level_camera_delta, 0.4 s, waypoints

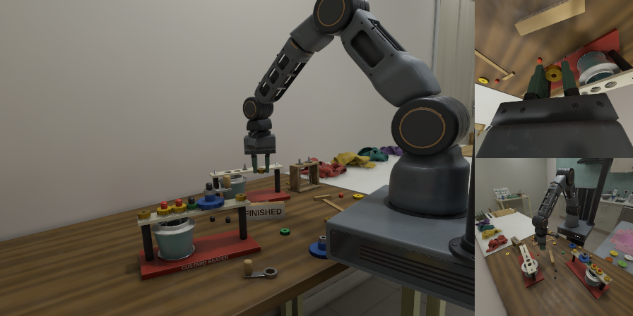R 62 220 933, 0 100 0, -99 0 10, 27. Base. Camera 365, -1 19 98, 100 6 0

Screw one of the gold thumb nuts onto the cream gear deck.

R393468555500448500491 B500500500
